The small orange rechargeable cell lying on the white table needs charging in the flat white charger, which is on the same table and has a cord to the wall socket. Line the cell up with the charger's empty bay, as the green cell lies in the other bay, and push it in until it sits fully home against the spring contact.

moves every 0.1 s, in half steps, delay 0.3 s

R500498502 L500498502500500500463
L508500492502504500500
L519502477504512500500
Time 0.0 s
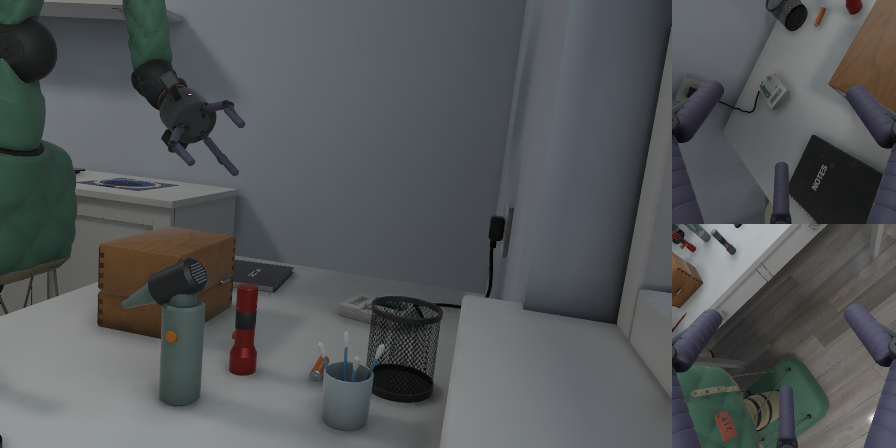C510 R270502417569560460451497413102e230405506 L455519482567548444427528437102e394406502

L540508454508524500500
L559514433512534499500
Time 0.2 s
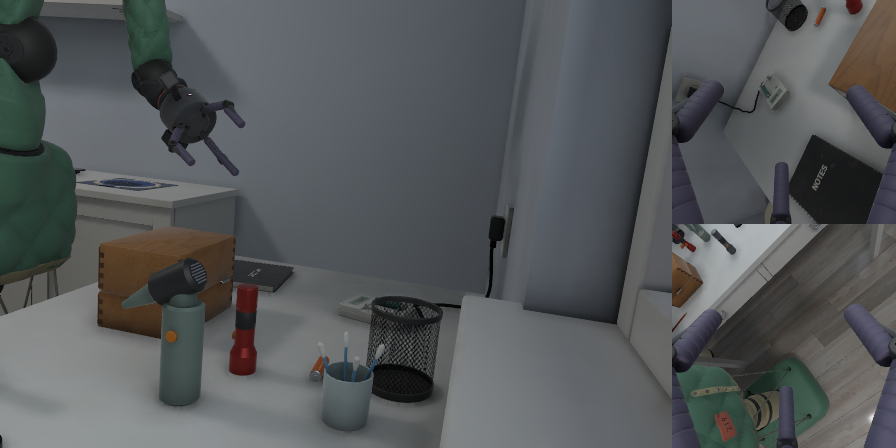C510 R270502417569560460451497413102e230405506 L455519482567548444427528437102e394406502

R500496502 L572520420516542499500
L578522416518546499500
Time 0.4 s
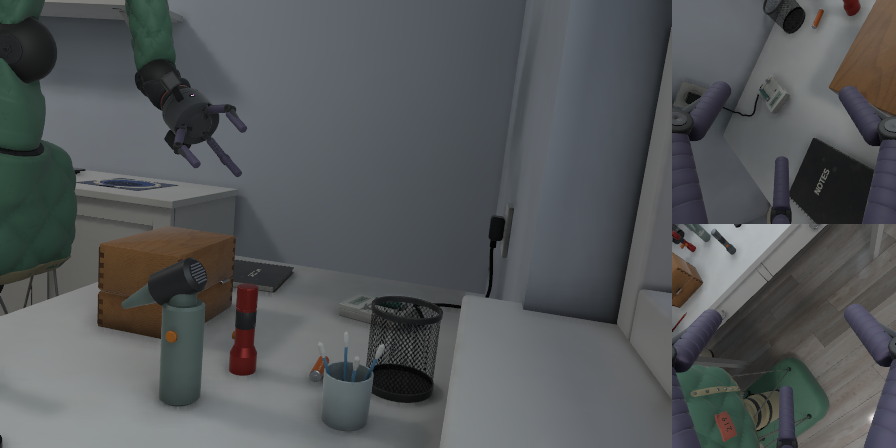C510 R270502417569560460451497413102e230405506 L456519481566549443426529439093e395406502

L578526414518546499500
L578528414518546499500
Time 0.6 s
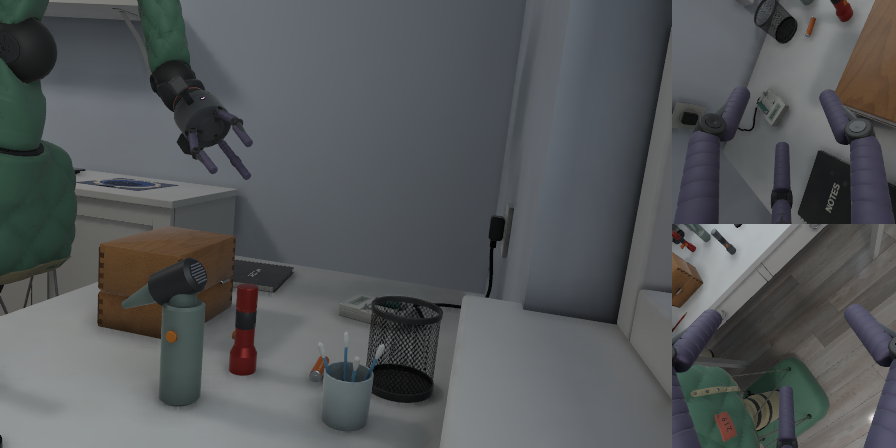C510 R270502417569560460451497413102e230405506 L462521474559551437419531450065e398407501

L578532416518546499500
L578534418518546499500
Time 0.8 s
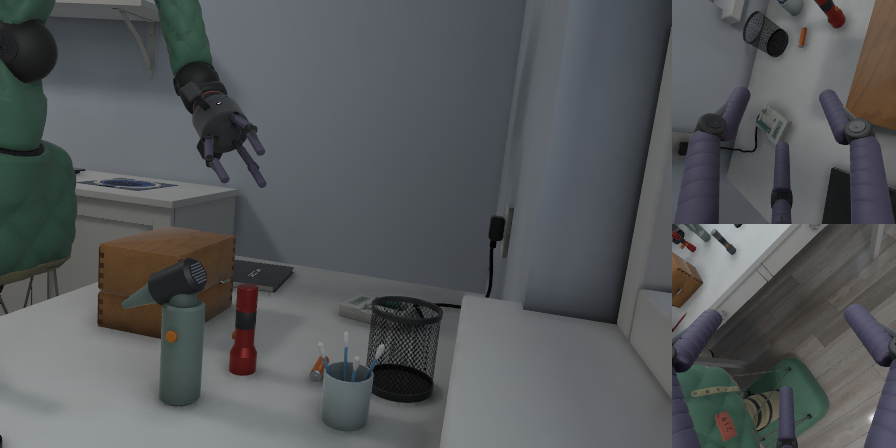C510 R270502417569560460451497413102e230405506 L469523466550555432413534463065e403410501

L576538418518546499500
L574542420518546499500
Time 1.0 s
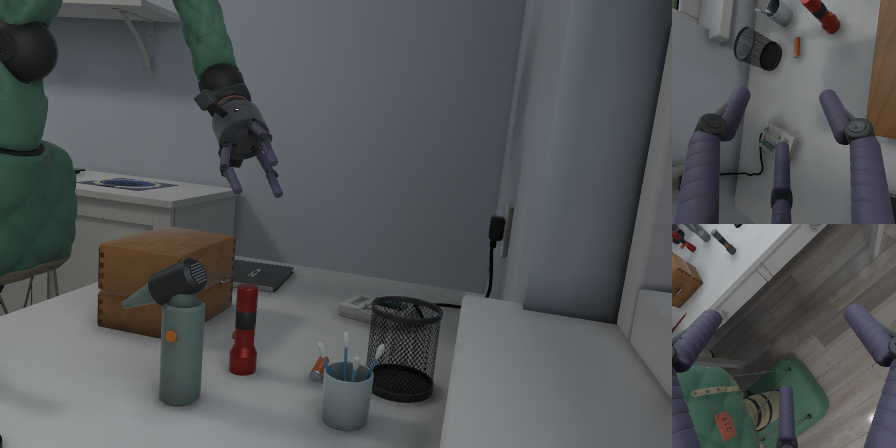C510 R270502417569560460451497413102e230405506 L476526458540558429409535477065e409412499

L572546420518546499500
L570552422518546499500
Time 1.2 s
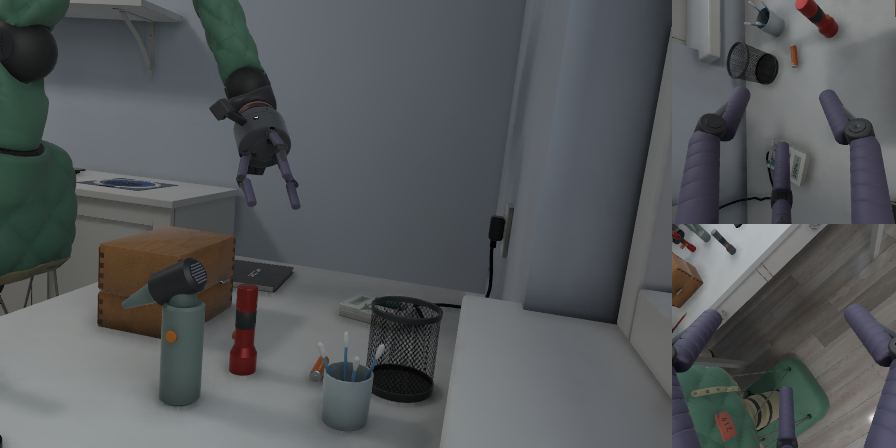C510 R270502417569560460451497413102e230405506 L482530451530562428407536492065e416416498

L564560422518546499500
L558568425518546499500
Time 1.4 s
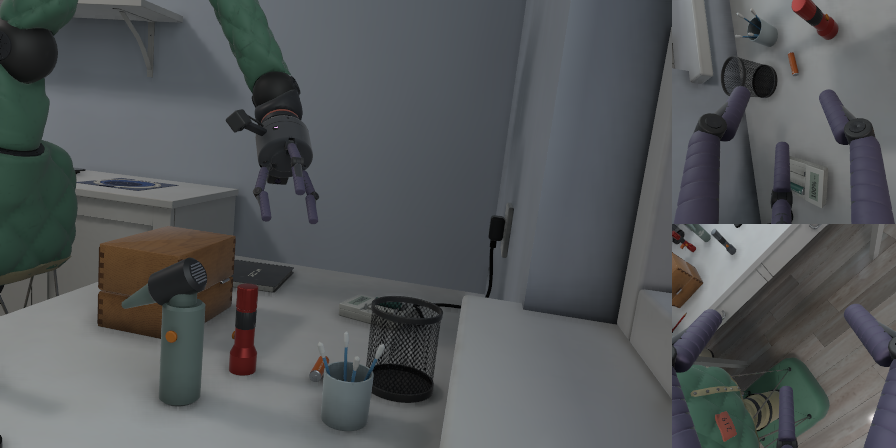C510 R270501417569560460451497413102e230405506 L487532446523565427407536503065e423422495

L548576431518544499500
L539584436516544497500
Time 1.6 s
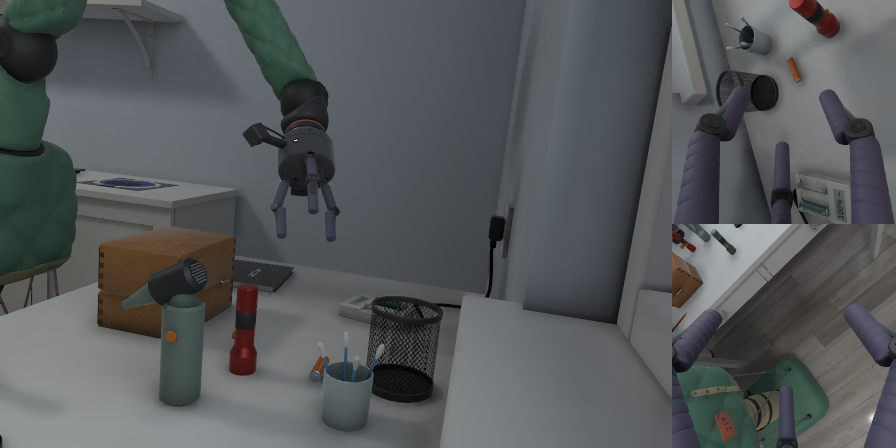C510 R270502417569560460451497413102e230405506 L495538437510570429409535522065e430429492

L525580451514536497500
L512566465508524498500
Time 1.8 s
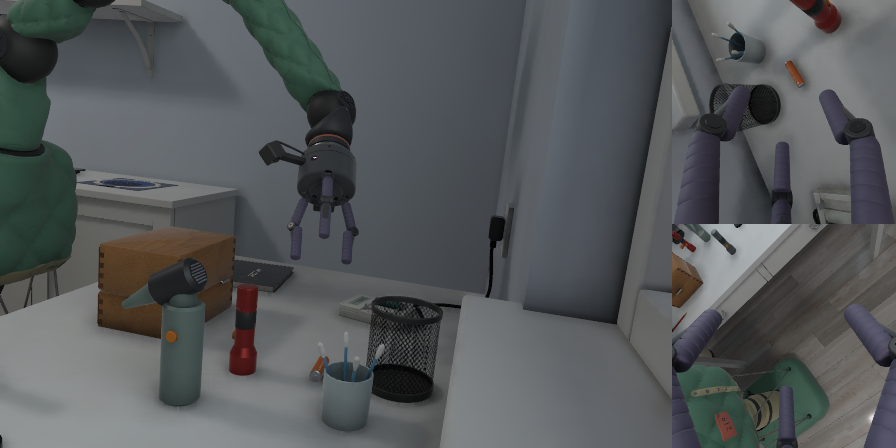C510 R270502417569560460451497413102e230405506 L500544430500574432413534536065e436438488

L503542480
hold
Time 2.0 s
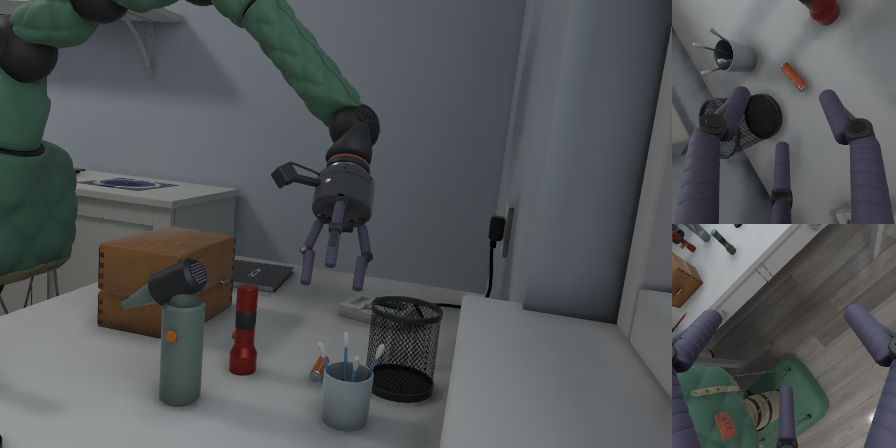C510 R270502417569560460451497413102e230405506 L504552425492577437419532549065e441449484

L500504498500500500500
L500498502
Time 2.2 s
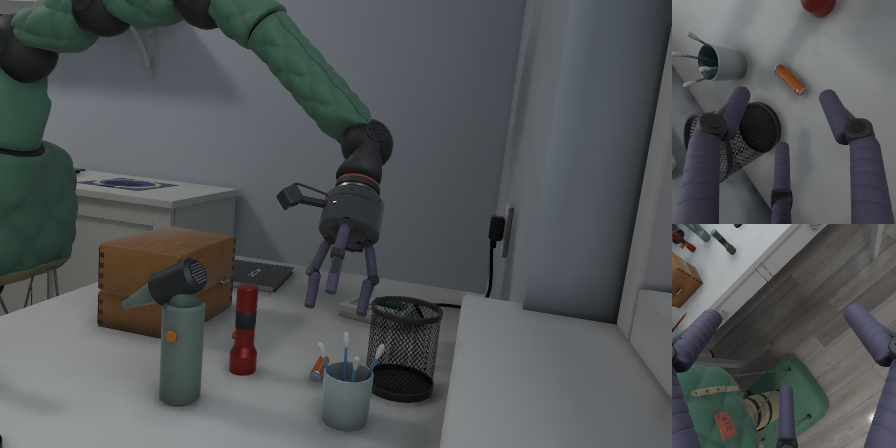C510 R270502417569561460451497413102e230405506 L505558422488578439423531555065e444458481

hold
L498496502
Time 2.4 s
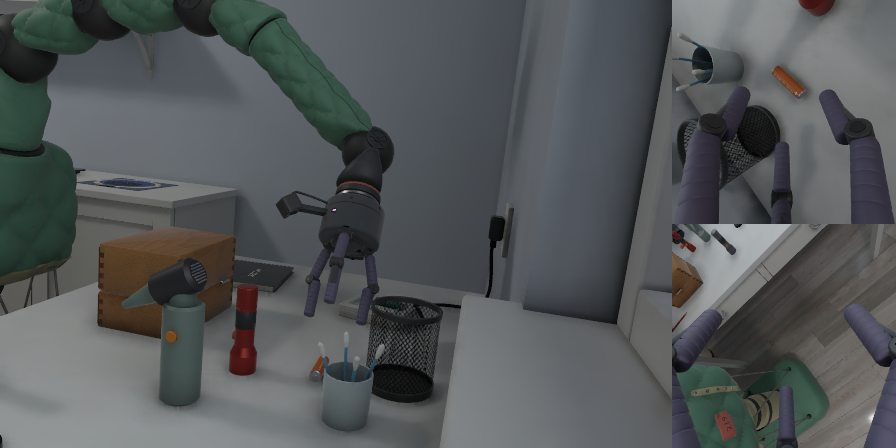C510 R270502417569560460451497413102e230405506 L505560421488579439423531556065e444460481

hold
hold
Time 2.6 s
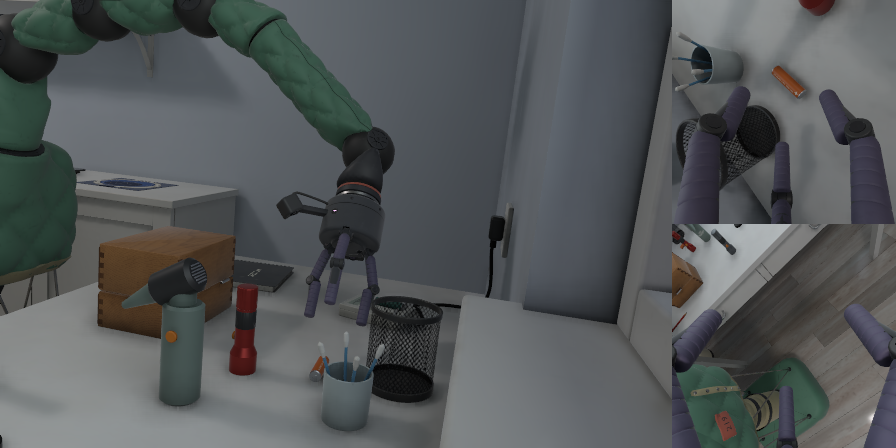C510 R270502417569560460451497413102e230405506 L505560421487579439423531556065e445461480

L498494502
L496492504
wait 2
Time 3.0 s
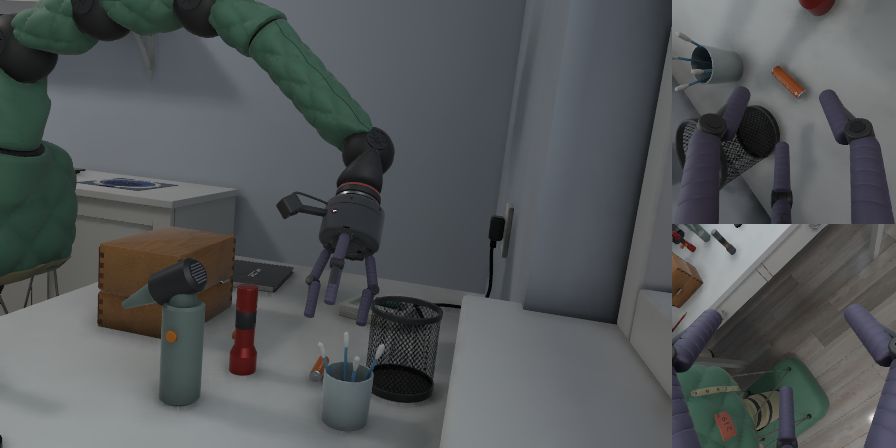C510 R270502417569560460451497413102e230405506 L505560421487579439423531556065e444461480

hold
L495502486500500500464
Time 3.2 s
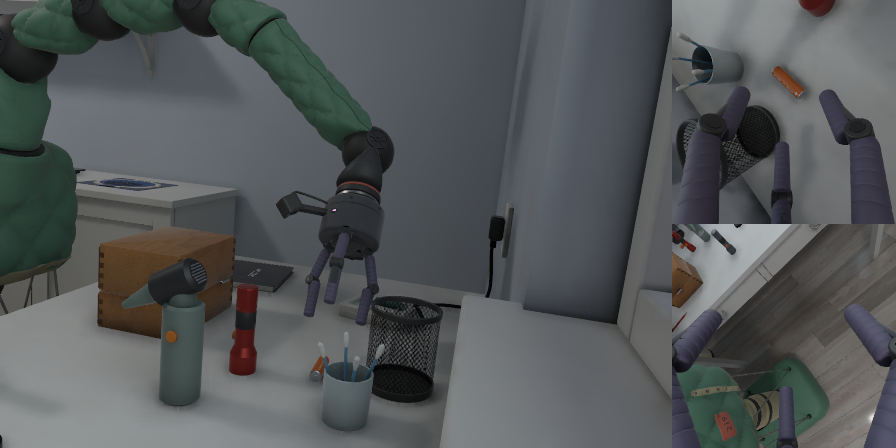C510 R270502417569560460451497413102e230405506 L504559421487579439423531556065e444461480

L490510468
L485524453500498500500
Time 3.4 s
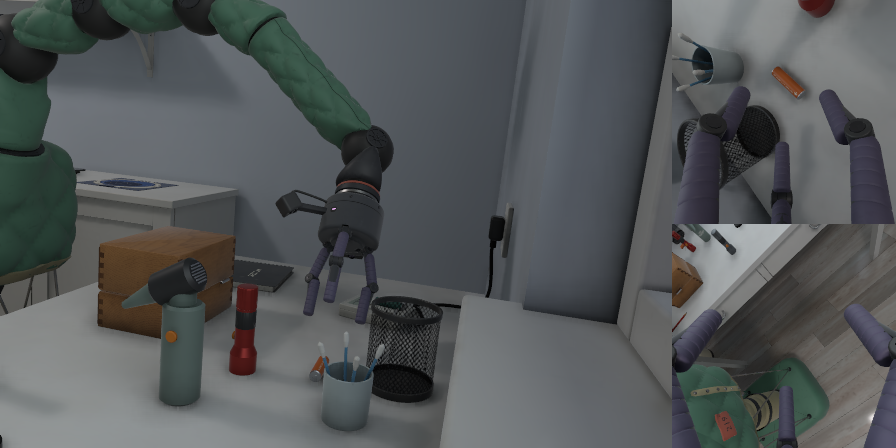C510 R270502417569560460451497413102e230405506 L504559421487579439423531556065e444460481

L485534449
L488538459
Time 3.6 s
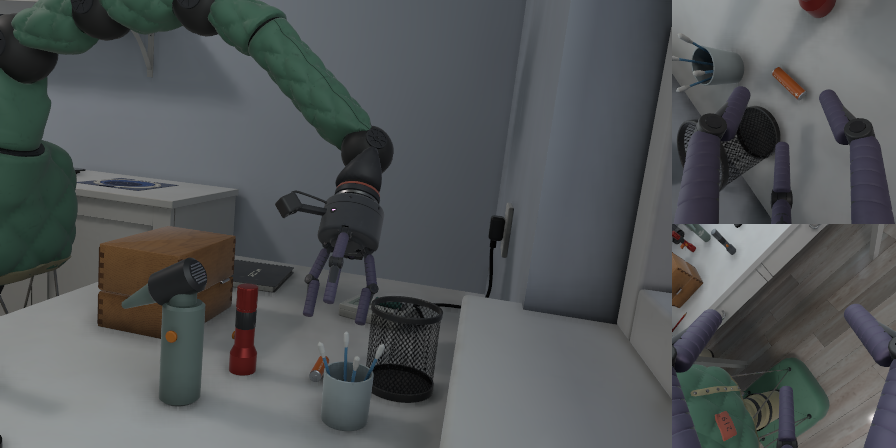C510 R270501417569560460451497413102e230405506 L504560420487579439423531556065e444460480

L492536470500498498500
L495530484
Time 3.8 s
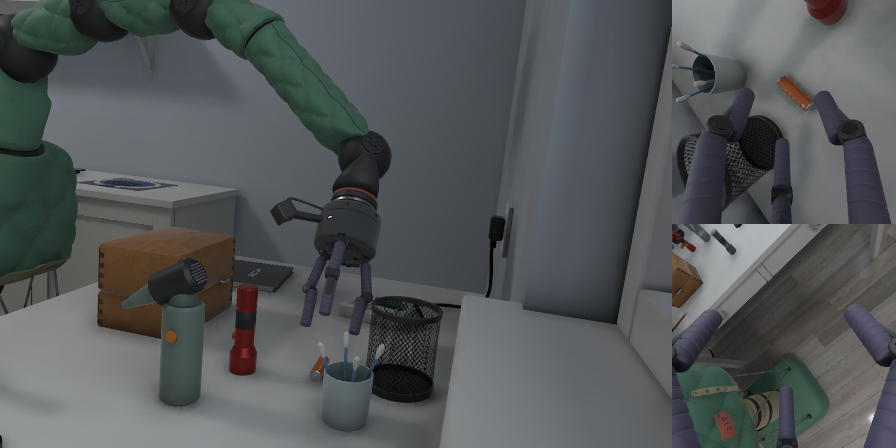C510 R270502417569560460451497413102e230405506 L503562416488579440423530555050e444462478

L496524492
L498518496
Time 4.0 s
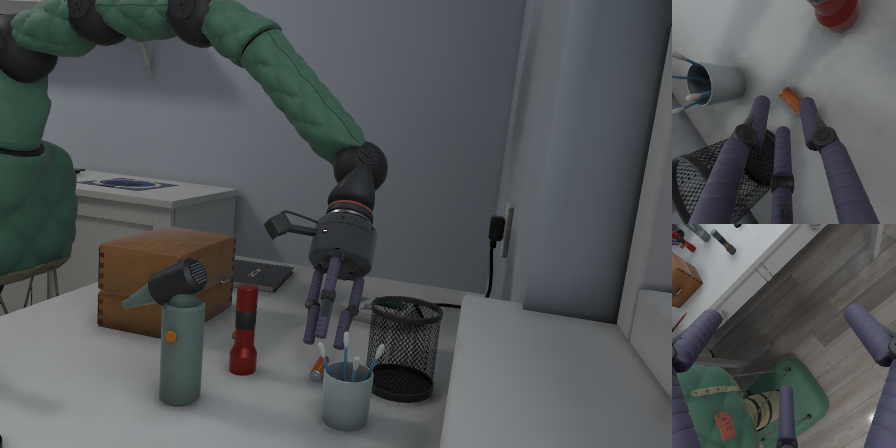C510 R270502417569560460451497413102e230405506 L502566412488579440422530555029e444465476

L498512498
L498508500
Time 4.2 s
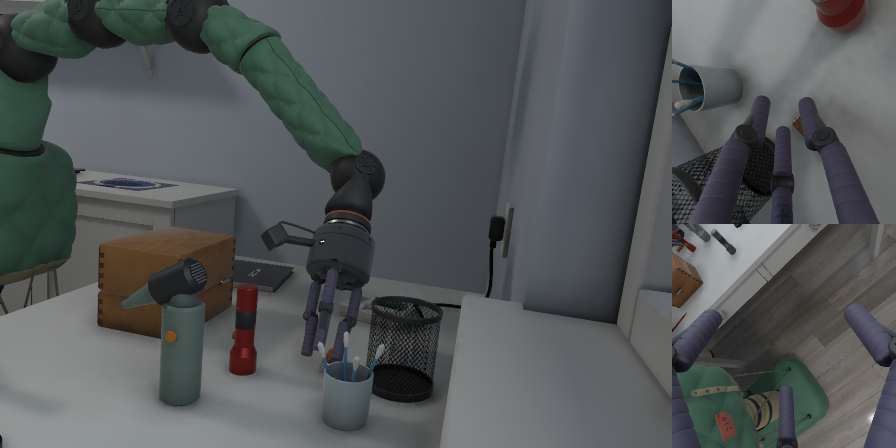C510 R270502417569560460451497413102e230405506 L502569410489579440422531555029e444468475

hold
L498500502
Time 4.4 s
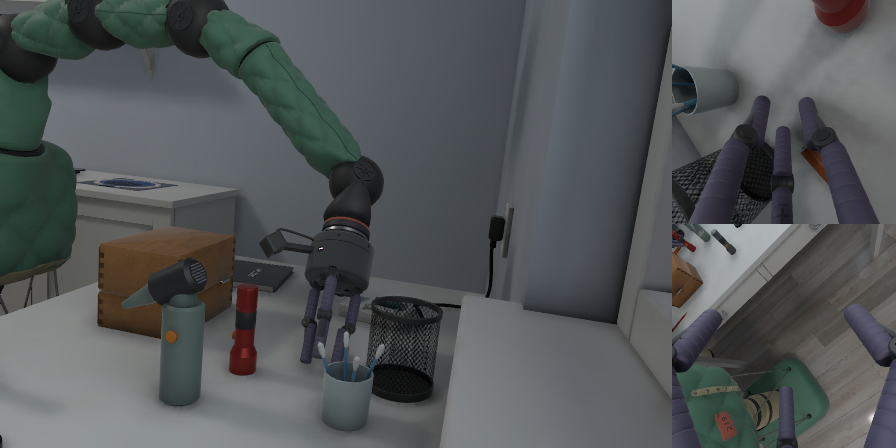C510 R270502417569560460451497413102e230405506 L502571410489579440422531555029e444470474

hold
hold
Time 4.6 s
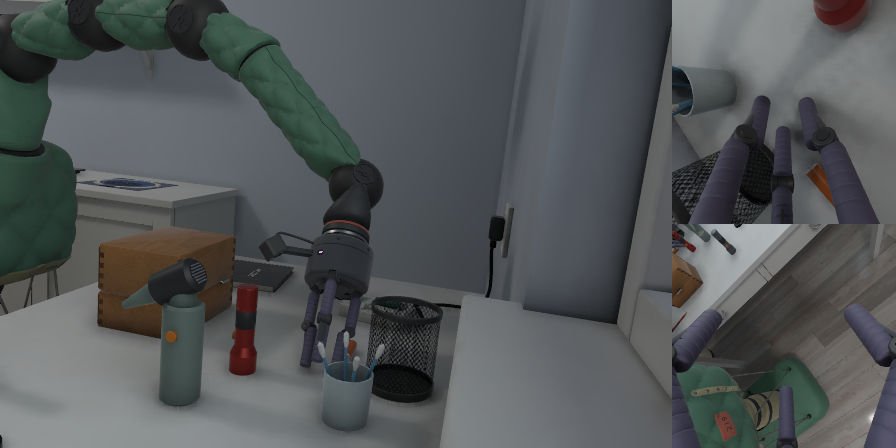C510 R270502417569560460451497413102e230405506 L502572410489579440422531555029e444470474

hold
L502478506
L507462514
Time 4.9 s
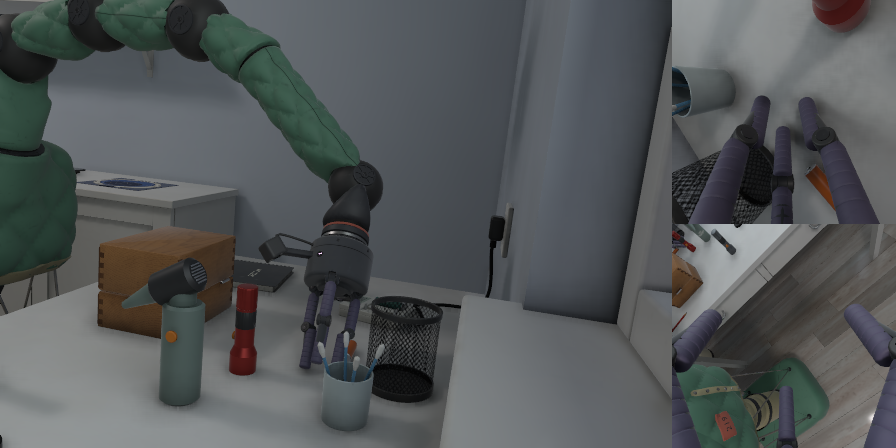C510 R270502417569560460451497413102e230405506 L502572410489579440422531555029e444471474

L518452531
L527456549
L533474560500502500500
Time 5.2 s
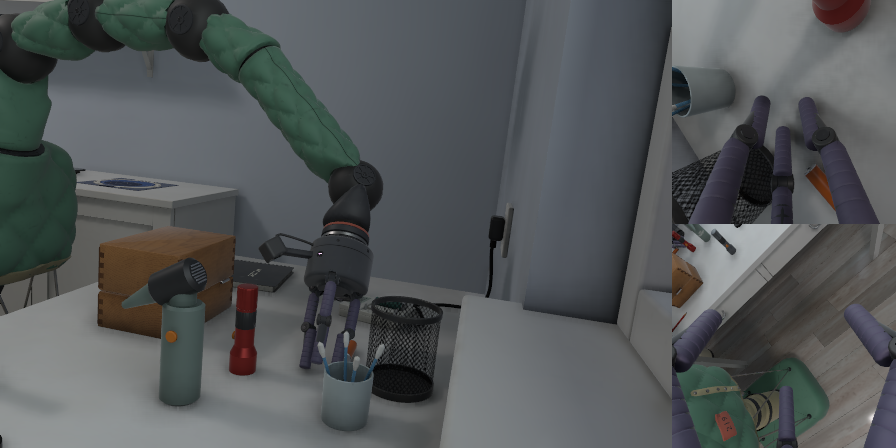C510 R270502417569560460451497413102e230405506 L502572410489579440422531555029e444471474

L537494562
L531512552
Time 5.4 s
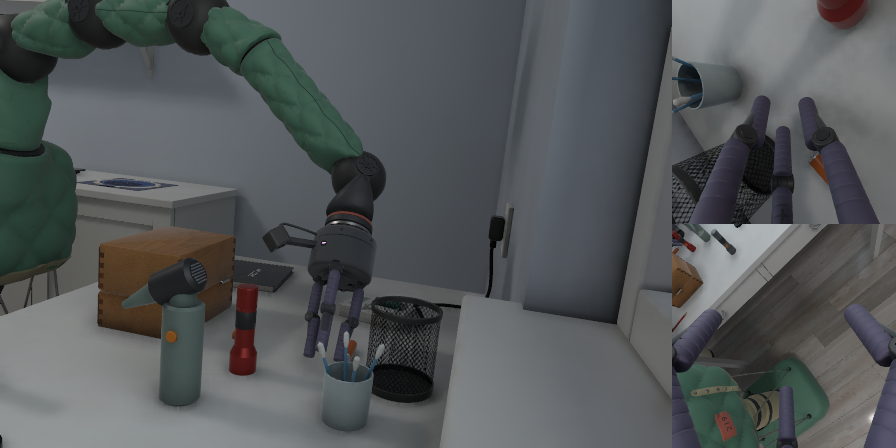C510 R270502417569560460451497413102e230405506 L503568412489579439422531555029e444468475

L522522541
L513524525
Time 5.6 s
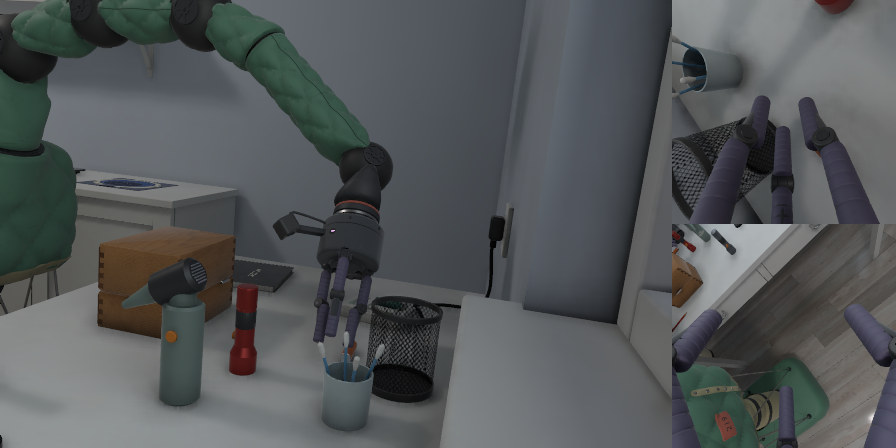C510 R270502417569560460451497413102e230405506 L506565416489579440422531555029e445467478

L507522516
L502518508
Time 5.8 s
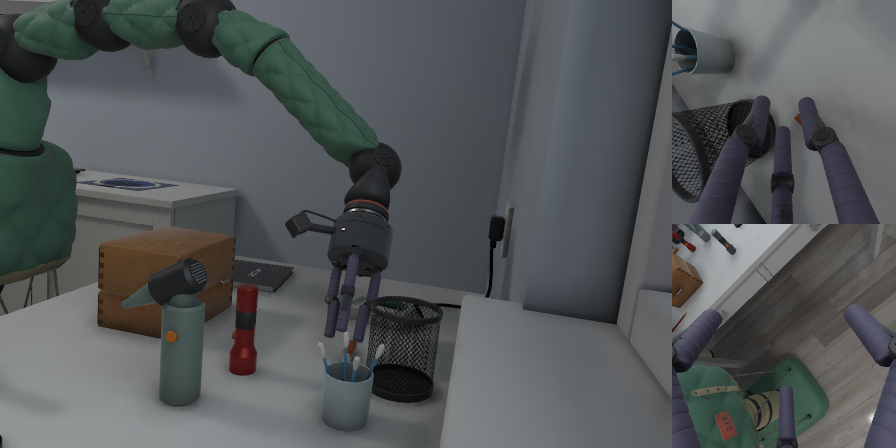C510 R270502417569560460451497413102e230405506 L509566421488579440423531555029e446469480

L500512506
L500506504
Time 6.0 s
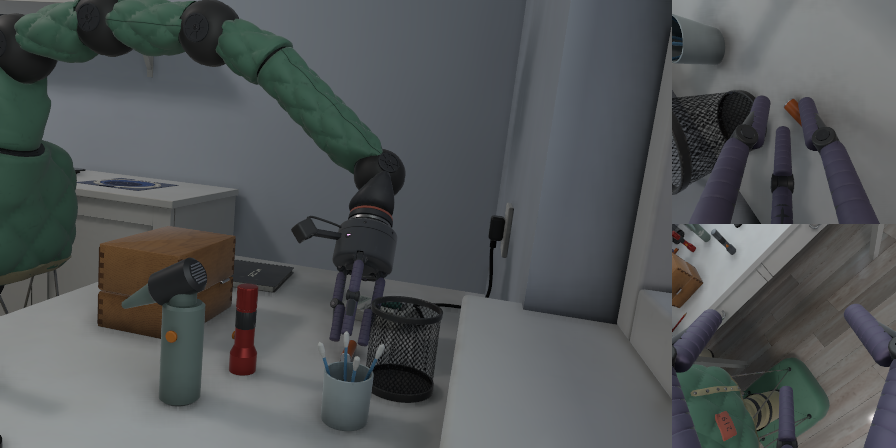C510 R270502417569560460451497413102e230405506 L510568424488579440423531555029e447472482

L500504502
L498500502
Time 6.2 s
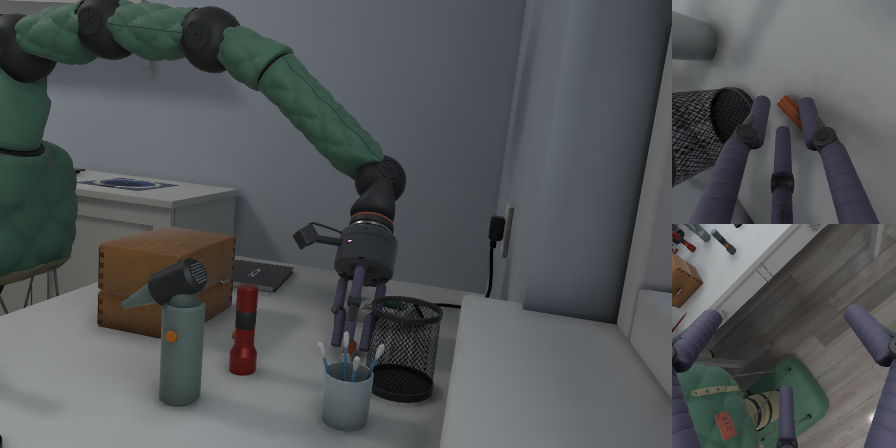C510 R270502417569560460451497413102e230405506 L511570424488579440423531555029e447474482

hold
L498496502
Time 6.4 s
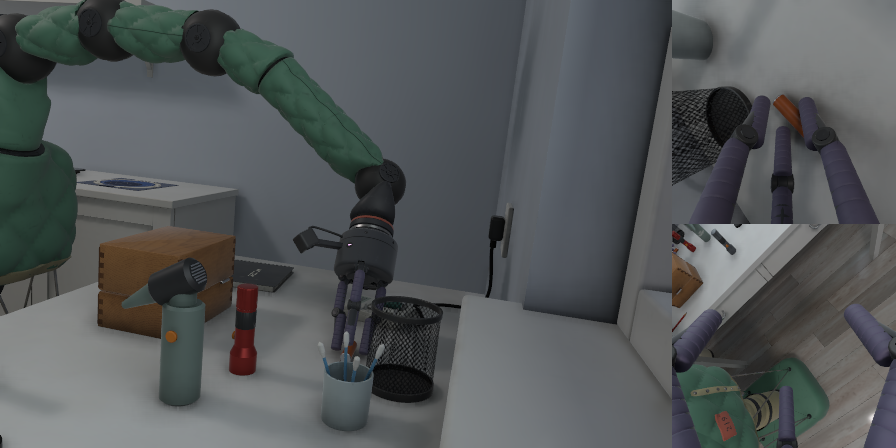C510 R270502417569560460451497413102e230405506 L511571425488579440423531555029e448475482

hold
hold
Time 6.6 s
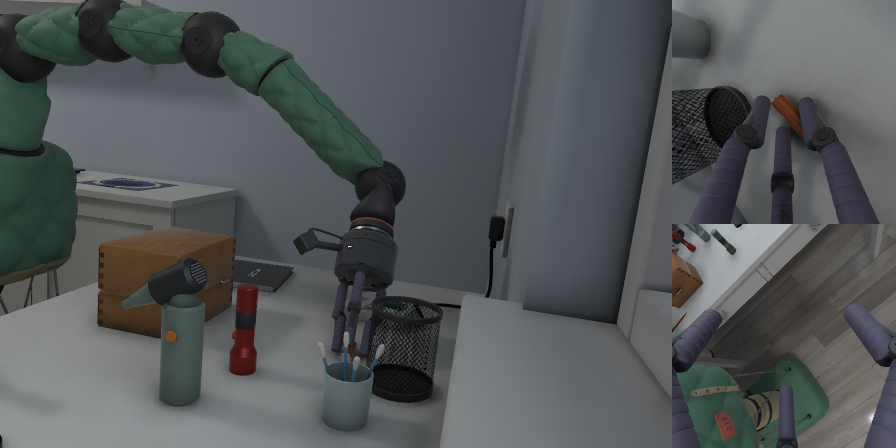C510 R270502417569560460451497413102e230405506 L511572425488579440423531555029e448476482

L498498500500500500471
L498500498
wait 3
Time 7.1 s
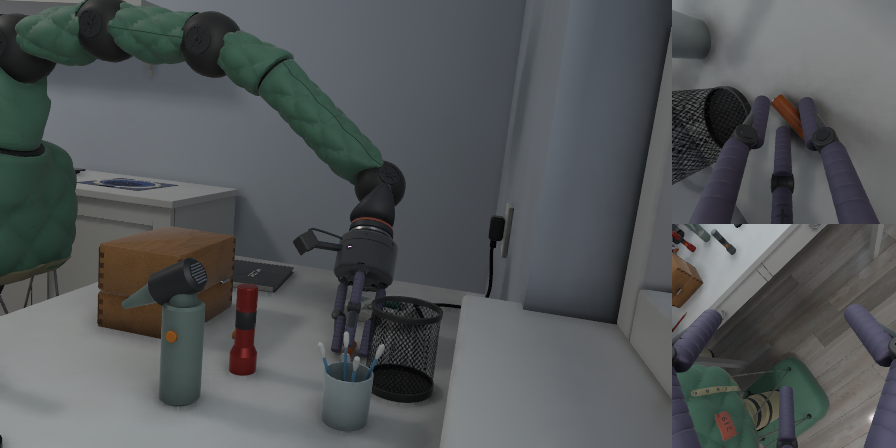C510 R270502417569560460451497413102e230405506 L511572425488579440423531555029e448476482

hold
hold
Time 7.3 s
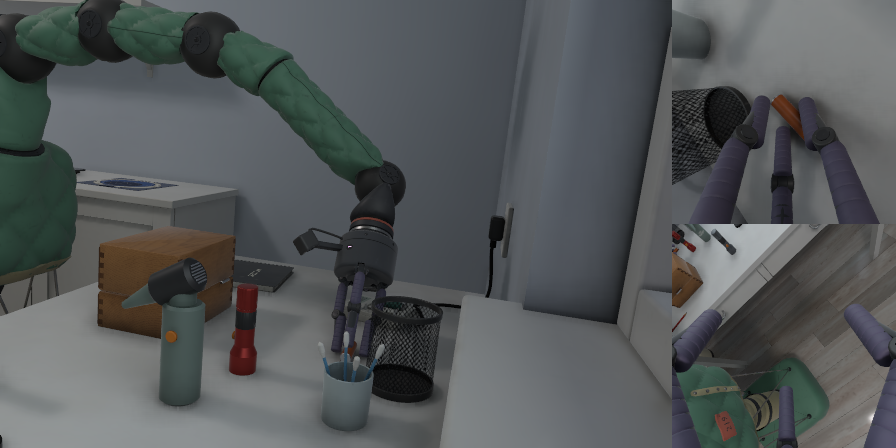C510 R270501417569560460451497413102e230405506 L511572425488579440423531555027e448476482

hold
hold
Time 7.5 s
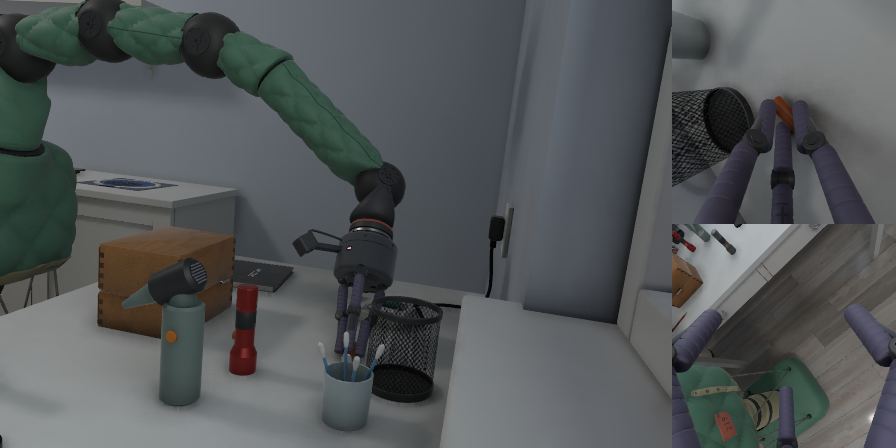C510 R270502417569560460451497413102e230405506 L511572424488579440423531555017e448476482

L498484502500498500500
L500472504500492500500
L502452508500480500500
L503440516500466500500
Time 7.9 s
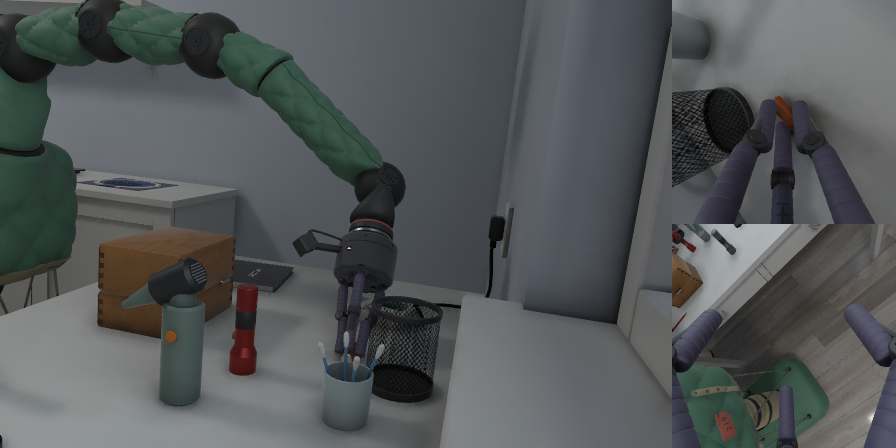C510 R270502417569560460451497413102e230405506 L511572424488579440423531555017e448476482

L503436524500456500500
L504436532500452500500
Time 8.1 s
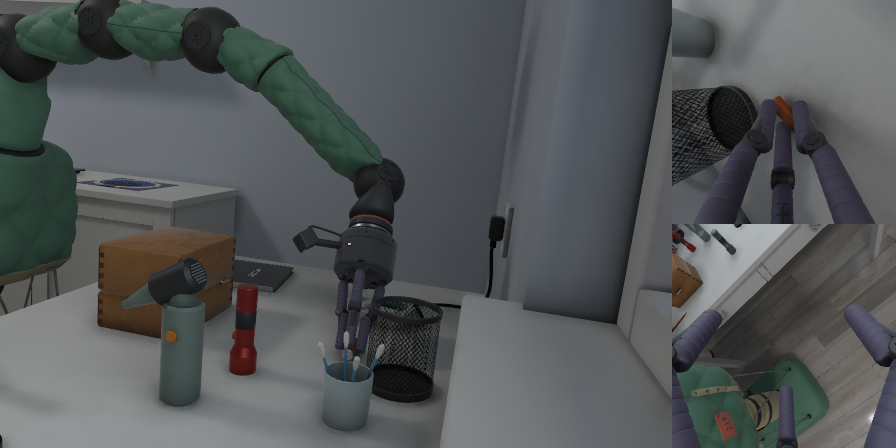C510 R270502417569561460451497413102e230405506 L511570424490579440421531553017e447474482

L504442542502452500500
L507448550502452502500
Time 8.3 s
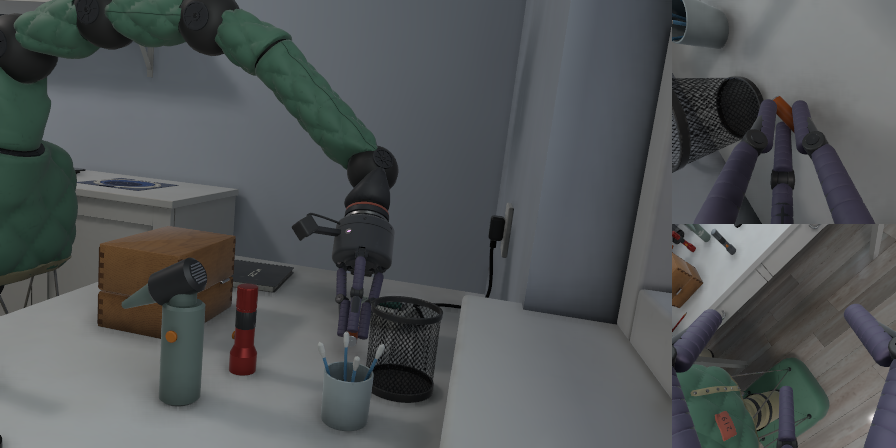C510 R270502417569560460451497413102e230405506 L512565426497579439416531545017e446467482

L507456556502452502500
L507462560502452502500
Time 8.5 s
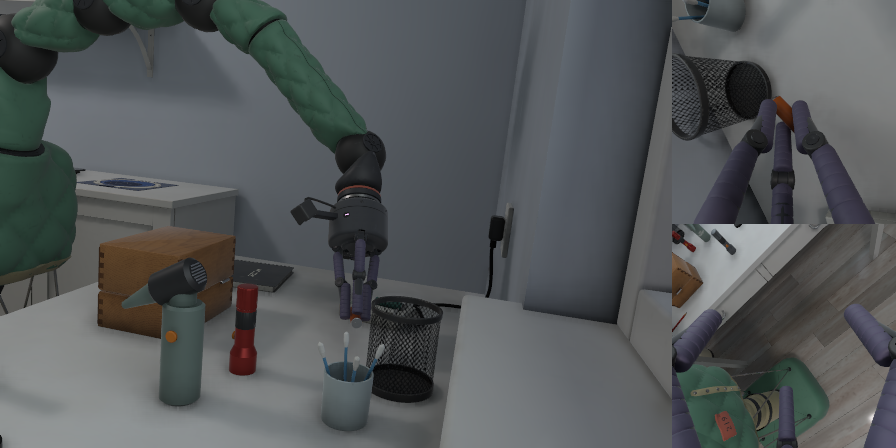C510 R270502417569560460451497413102e230405506 L512560428505579439410531532017e444458483

L507470564500450500500
L506476568500450500500
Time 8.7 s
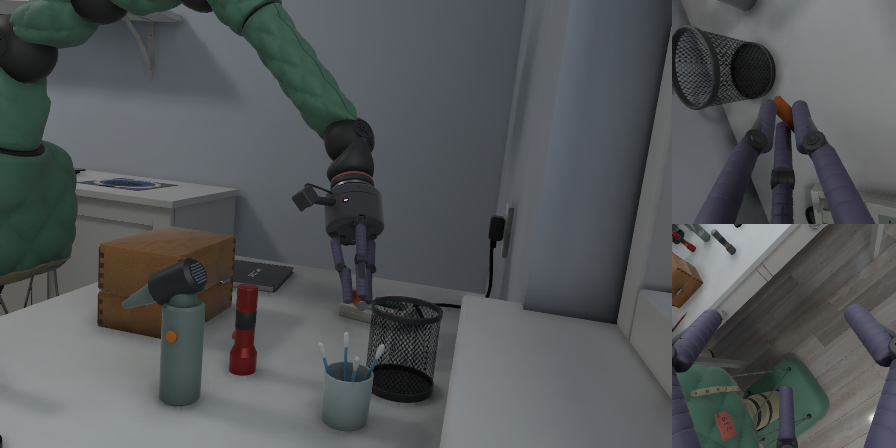C510 R270502417569560460451497413102e230405506 L513556432514579441407530519017e442451485

L506482570502450500500
L506488572502452500500
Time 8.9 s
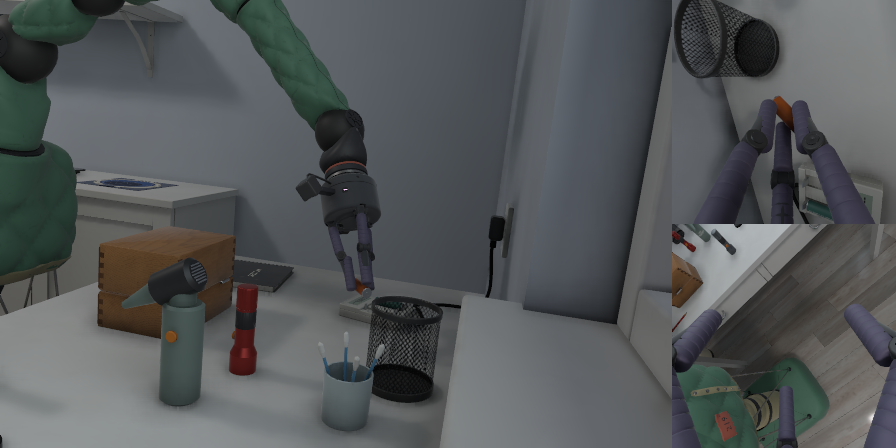C510 R270502417569560460451497413102e230405506 L513553437522580444405530505017e439445487

L506494572502452500500
L506500572502452502500
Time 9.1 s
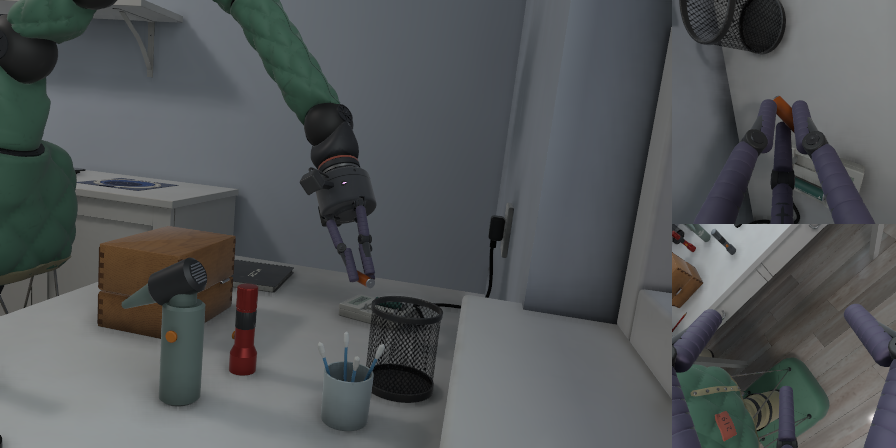C510 R270502417569560460451497413102e230405506 L514552443530579447405530491017e437441488

L508506570500452502500
L505514566500452500500
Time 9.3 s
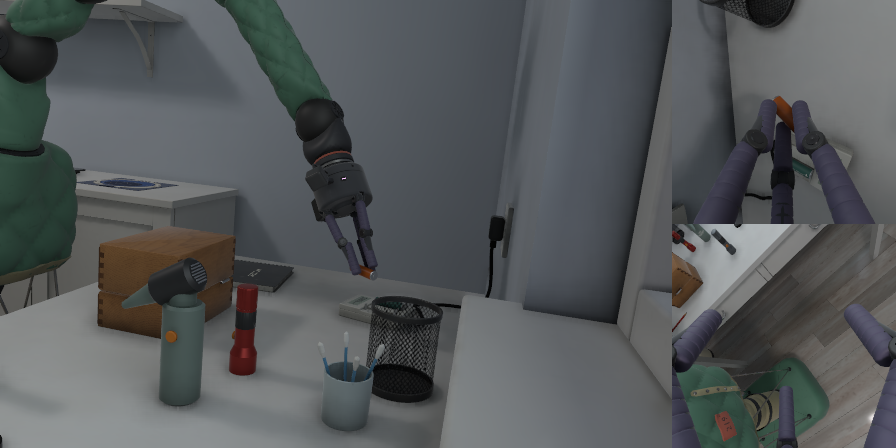C510 R270502417569560460451497413102e230405506 L515551449537580453407530478017e435438489

L505518556500458500500
L502518542502468500500
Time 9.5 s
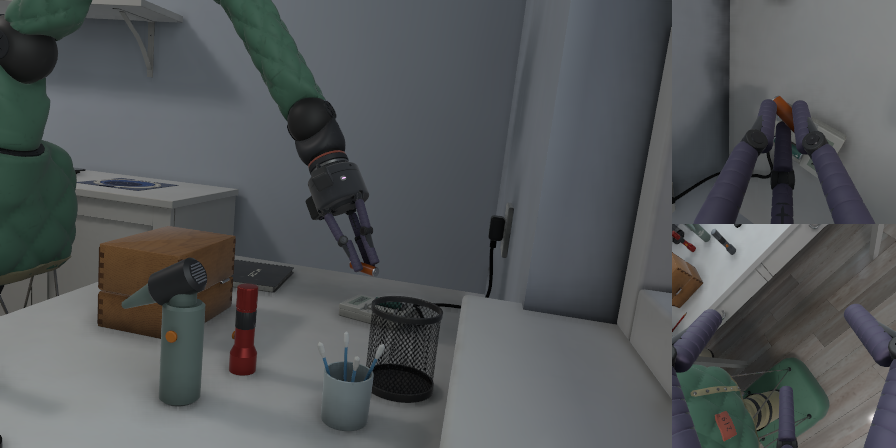C510 R270502417569560460451497413102e230405506 L515551455543580459411530465017e433436490

L501510524502480500500
L499504512
